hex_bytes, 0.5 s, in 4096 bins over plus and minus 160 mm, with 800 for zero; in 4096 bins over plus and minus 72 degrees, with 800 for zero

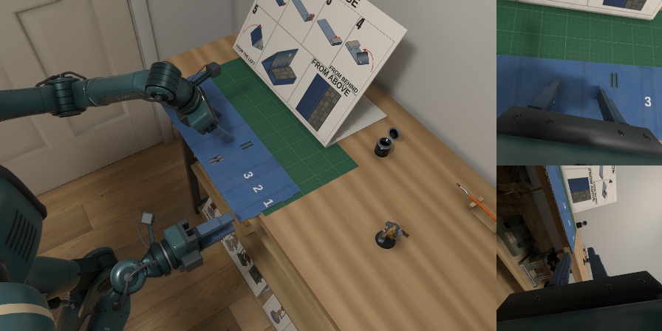R -37 747 410, 86 0 52, 0 -100 -1, 32. L -59 746 671, 50 84 20, 38 0 -93, 70. Base. Camera 764, 0 80 60, 100 -1 0

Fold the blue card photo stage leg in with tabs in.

86776B9738037FD7F2B508008008008008008005D1800800800
